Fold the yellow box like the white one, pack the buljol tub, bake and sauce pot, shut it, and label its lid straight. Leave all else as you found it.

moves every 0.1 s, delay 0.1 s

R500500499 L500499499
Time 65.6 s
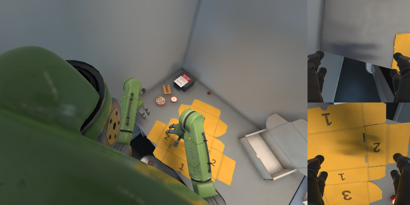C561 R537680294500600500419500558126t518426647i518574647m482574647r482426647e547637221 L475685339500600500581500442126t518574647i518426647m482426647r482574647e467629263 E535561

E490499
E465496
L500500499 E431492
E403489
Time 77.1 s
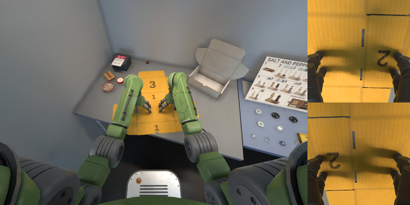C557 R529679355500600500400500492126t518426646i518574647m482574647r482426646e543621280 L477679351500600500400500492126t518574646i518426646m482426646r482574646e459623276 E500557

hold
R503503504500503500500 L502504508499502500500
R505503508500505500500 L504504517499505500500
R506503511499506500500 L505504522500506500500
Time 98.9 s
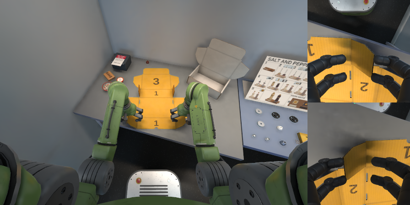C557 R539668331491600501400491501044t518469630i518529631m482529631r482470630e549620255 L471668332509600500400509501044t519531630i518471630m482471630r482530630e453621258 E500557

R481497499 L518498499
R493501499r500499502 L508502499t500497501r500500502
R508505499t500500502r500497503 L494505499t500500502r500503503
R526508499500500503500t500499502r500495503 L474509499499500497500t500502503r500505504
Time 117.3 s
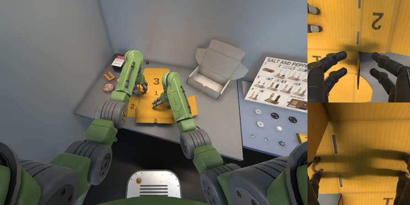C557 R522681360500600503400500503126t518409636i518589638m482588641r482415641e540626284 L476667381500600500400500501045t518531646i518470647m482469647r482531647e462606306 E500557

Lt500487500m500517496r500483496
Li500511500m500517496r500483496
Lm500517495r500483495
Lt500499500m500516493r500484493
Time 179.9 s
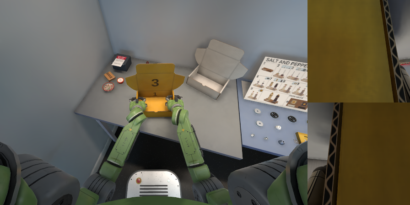C557 R531672370499557582400501499005t517487645i518508642m482507643r482487644e550642245 L476674367493560580400498493016t517515646i518483644m482493644r482515645e451637248 E500557

hold
hold
L495530500
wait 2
R499513500t501505498i500498499m500494498r500506498 L495524500502504500500t501496499m500501500r500494499
R498510499500499501500t500499500i500499500m500499500r500501500 L495517501t500501500m500501500r500499500
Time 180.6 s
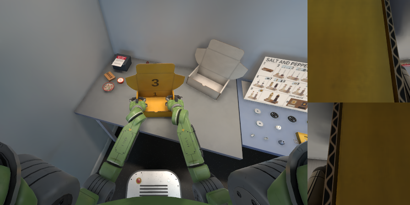C557 R532672370499557582400501499005t517487645i518508642m482507643r482487644e550642245 L476674367494560580400499493017t517516646i518483644m482494644r482515646e451637247 E500557

R498507499i500501500m500501500r500499500 L495510501i500499500m500499500r500501500
R498505499501499501500t500499500i500502500m500502500r500499500 L497504501t500502500i500498500m500498500r500502500
R498504499t500498500i500503500m500502500r500498500 L497502501t500502500i500497500m500497500r500502500
Rt500498500i500503500m500503500r500498500 L497503500t500503500i500496500m500497500r500503500
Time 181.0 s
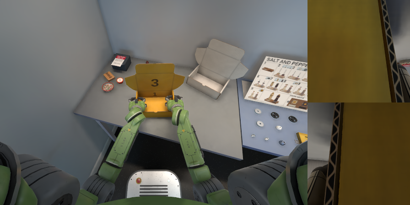C557 R531671367499558582400500498008t517485645i518509642m482509643r482485644e550641242 L475673365494561579400498494019t517517646i518482644m482492644r482517646e450637244 E500557

Rt501490500i500511502m500513502r500489501 Lt500509500i500490501m500486501r500509500
R501502499501499500500t501485501i500519504m500520503r500482502 L498503499t501514500i500484502m500478502r500514500
R502492499497499500500t501481501i500524504m500524503r500479502 L498493499498502499500t501517500i500480502m500475502r500518500
R502479499493499500500r500486501 L498481498493502499500i500486501
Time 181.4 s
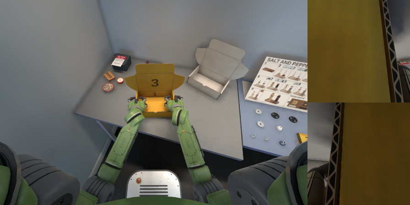C557 R531672367498558581400500498028t518475646i518519644m482519645r482475645e550641241 L476672365495559581400499495037t517526646i518473645m482480645r482525646e451637243 E500557

R502465499488500500500i500511501m500511500r500494500 L498467497488503498500i500494501r500508501
R506460496484500499500m500505500 L496460495484502498500i500500501m500496500
R516464488479500499500 L487464488479501499500i500502500m500498500
R525474481475500499500 L477474481474500499500
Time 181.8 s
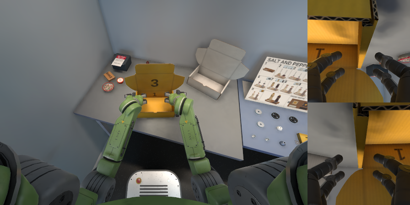C557 R533659365499571570400500498058t519463647i518537647m482537646r482463646e549638249 L475660363498572570400500497061t518538646i518460647m482464646r482538647e453633248 E500557

R531481477473500499500r500499500 L471481476473500499500
R532485476473500499500 L469484474473500500500
R529488477475501500500 L471488475475500500500
R524490481479501500500 L475490480480500500500
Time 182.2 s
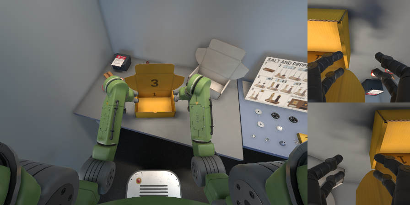C557 R545651355499592540400500497059t519462647i518537647m482538647r482462646e549629262 L463652353499592538400500497060t518538646i518462646m482463646r482538647e453623258 E500557

R514494489488500500500 L485494488488500500500
R505498495
L499500498
R500501499499501499500
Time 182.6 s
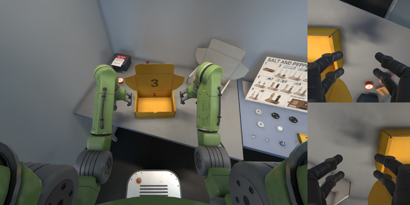C557 R551648350499598522400499497059t519462647i518537647m482538647r482462646e551622267 L456649347500598521400500498060t518538646i518462646m482463646r482538647e452616263 E500557

hold
hold
R500500499
hold
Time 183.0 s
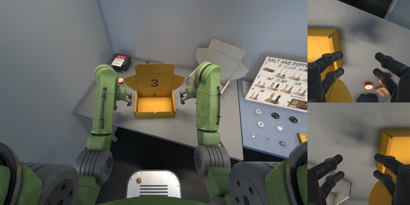C557 R551648350500598521400500498059t519462647i518537647m482538647r482462646e550621268 L456649347500598520400500498060t518538646i518462646m482463646r482538647e452616263 E500557

R501499498 L500500498
R501499497 L501500496
hold
R500499498
hold
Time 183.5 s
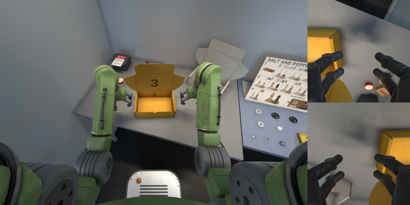C557 R552648349500598521400500498059t519462647i518537647m482538647r482462646e550621267 L457649347500598520400500498060t518538646i518462646m482463646r482538647e452616262 E500557

R500500499
L496501500499500500500t500503500i500496500m500496500r500503499
L484506502498500500500t500509500i500491500m500490500r500509499
L471511504497500500500t500514500i500486500m500486500r500514499e494504510
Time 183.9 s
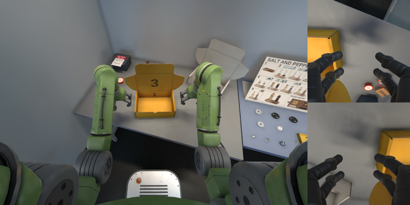C557 R552648349500598521400500498059t519462647i518537647m482538647r482462646e550622267 L455650347499598519400500498063t518540646i518461646m482461646r482539647e452616263 E500557

Re500497499 L457516507495500500500r500512500e490505516
L448519509494500500500m500493500e486503520
Re500498500 L445520509494500500500e483502523
L444521509494500500500
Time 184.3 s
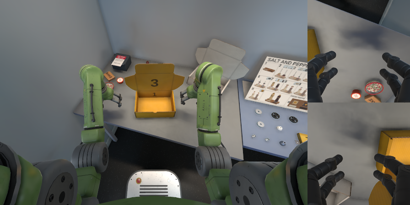C557 R552648349499598521400500498059t519462647i518537647m482538647r482462646e550620267 L436657350500599511400501498088t518552646i518448646m482448647r482552646e448617269 E500557

L444520509494499501500
L446520509495499501500
L453517508495500501500
L462513505496500501500
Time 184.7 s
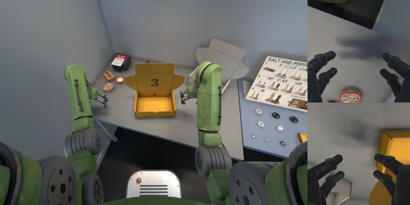C557 R552647349500598521400500498059t519462647i518537647m482538647r482462646e551620267 L413666354501600502400501497088t518552646i518448646m482448647r482553646e439616280 E500557

L479507502
hold
hold
hold
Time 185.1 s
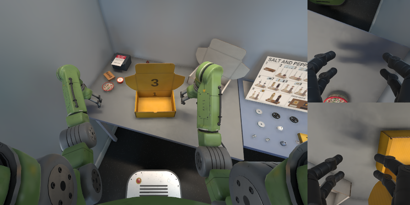C557 R552647349500598521400500498059t519462647i518537647m482538647r482462646e551620266 L405668355501600499400501497088t518552646i518448646m482448647r482553646e434615285 E500557

hold
hold
L501500500
L501499500
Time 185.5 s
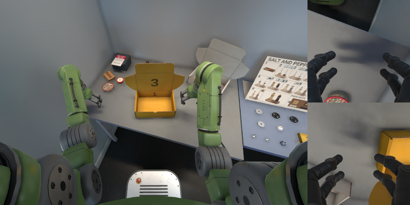C557 R552647349500598521400500498059t519462647i518537647m482538647r482462646e551620267 L405668356500600499400500497088t518552646i518448646m482448647r482553646e434615285 E500557

hold
hold
hold
B502504495
B509513481
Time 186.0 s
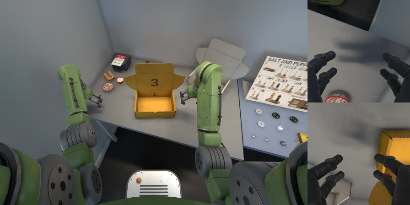C557 R552647349500598521400500498059t519462647i518537647m482538647r482462646e551620267 L405668356500600499400500497088t518552646i518448646m482448647r482553646e434615285 E500557

B518526462
B525536448
B529541440
B529541440
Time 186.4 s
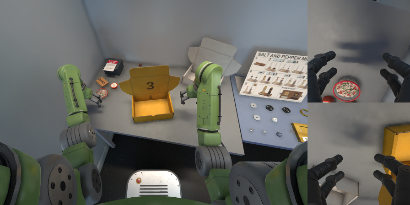C557 R551647350499598521400500498059t519462647i518537647m482538647r482462646e551620268 L404668356500600500400500497088t518552646i518448646m482448647r482553646e434615283 E500557

B526536447
B519527460
B510514477
hold
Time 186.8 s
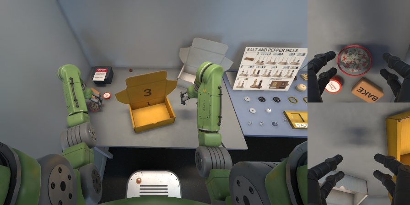C557 R553648348500598521400500498059t519462647i518537647m482538647r482462646e553620265 L407669355500600499400500497088t518552646i518448646m482448647r482553646e437615282 E500557

hold
hold
hold
hold
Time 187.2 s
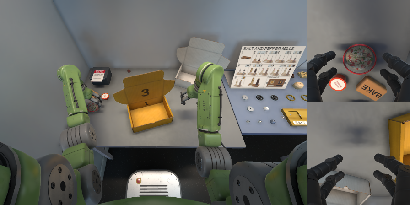C557 R551647349499598521400500498059t519462647i518537647m482538647r482462646e549620267 L405668356500600500400500497088t518552646i518448646m482448647r482553646e433615286 E500557

hold
hold
hold
hold
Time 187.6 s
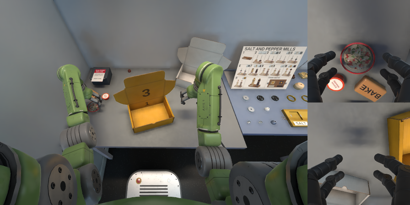C557 R552647349500598521400500498059t519462647i518537647m482538647r482462646e551620266 L405668356500600499400500497088t518552646i518448646m482448647r482553646e435615285 E500557

R512499494
R520499492
R515499494
hold
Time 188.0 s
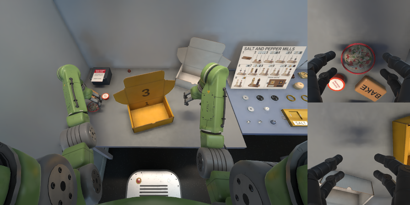C557 R557647347499598521400500498059t519462647i518537647m482538647r482462646e552620265 L405668356500600499400500497088t518552646i518448646m482448647r482553646e434615285 E500557

hold
hold
R500499499
hold
R501499500
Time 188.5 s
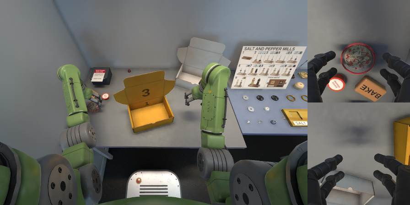C557 R557647347500598521400500498059t519462647i518537647m482538647r482462646e552620265 L405668356500600499400500497088t518552646i518448646m482448647r482553646e434615285 E500557

L500498499
hold
hold
hold
L502505500
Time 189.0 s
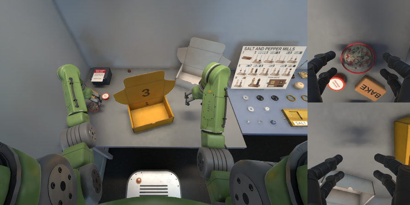C557 R557647347500598521400500498059t519462647i518537647m482538647r482462646e552620265 L405668356500600499400500497088t518552646i518448646m482448647r482553646e434615285 E500557

L503511501501501500500
L503514501
L501513500
L500512499
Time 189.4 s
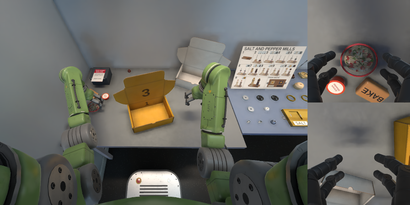C557 R557647347500598521400500498059t519462647i518537647m482538647r482462646e552620265 L406672356500600500400500498088t518552646i518448646m482448647r482553646e434617285 E500557

L500511499
L501506499
hold
hold
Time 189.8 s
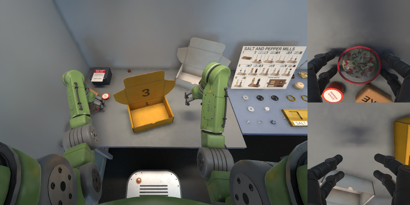C557 R557647347500598521400500498059t519462647i518537647m482538647r482462646e552620265 L406677356500600500400500498088t518552646i518448646m482448647r482553646e435619285 E500557

L500500499
hold
Lt500495500i500503500m500503500r500497500
Lt500493500i500506500m500505500r500495500
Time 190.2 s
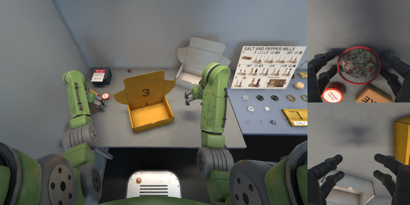C557 R557647347500598521400500498059t519462647i518537647m482538647r482462646e552620265 L406677356500600500400500498088t518552646i518448646m482448647r482553646e435619285 E500557

Lr500495500
Li500506500m500505500r500495500
Li500506500m500505500r500495500
Li500505500m500505500r500495500
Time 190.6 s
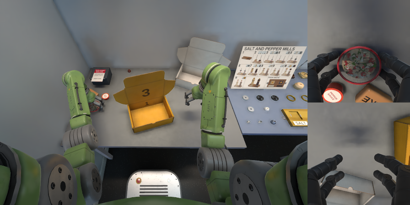C557 R557647347500598521400500498059t519462647i518537647m482538647r482462646e552620265 L406677356500600500400500498075t518546646i518455646m482453647r482547646e435619285 E500557

Lt500499500i500505500m500505500r500495500
Lt500496500i500505500m500505500r500495500
Lt500495500i500505500m500505500r500495500
Lt500495500i500500501m500505500r500500501
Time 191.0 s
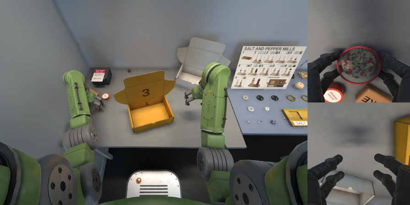C557 R557647347500598521400500498059t519462647i518537647m482538647r482462646e552620265 L406677356500600500400500498068t518543646i518460646m482458647r482543646e435619285 E500557

Lt500499500i500501500m500501500r500499500
Lt500496500i500507499m500506499r500492499
Lt500492499i500513498m500512498r500486498
Lt500490499i500515498m500515498r500484498
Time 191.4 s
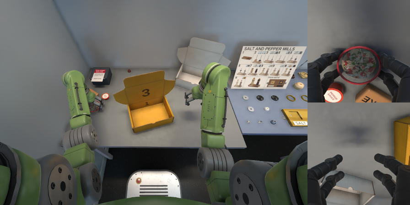C557 R557647347500598521400500498059t519462647i518537647m482538647r482462646e552620265 L406677356500600500400500498065t518542646i518461646m482459646r482542646e435619285 E500557

hold
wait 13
L500493499
L500486499
L501472499
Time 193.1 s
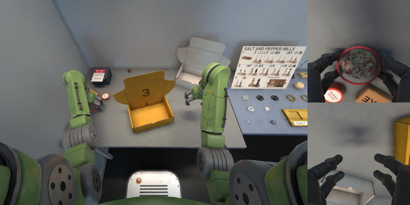C557 R557647347500598521400500498059t519462647i518537647m482538647r482462646e552620265 L406676356500600500400500498063t518540646i518461646m482460646r482541646e435619285 E500557

L502460498
L508454492500499500500
L516457485500497500500
L528473474499495500500
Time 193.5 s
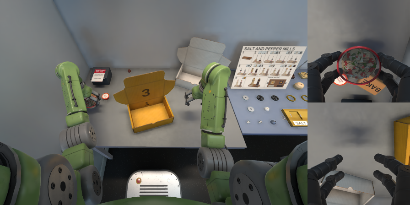C557 R557647347500598521400500498059t519462647i518537647m482538647r482462646e552620265 L407661355500600501400500497063t518540646i518461646m482460646r482541646e435613284 E500557

L538488464499493500500
L544496458499491499500
L544498458499491499500
Re500499501 L544499459499492499500e518508459
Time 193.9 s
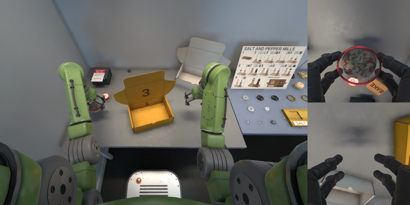C557 R557647347500598521400500498059t519462647i518537647m482538647r482462646e552620265 L422654342499600501401499487063t518540646i518461646m482460646r482541646e443611269 E500557

R500499499 L546499462499492499500
L550500474499493499500
L555499489499495499500
L557500501
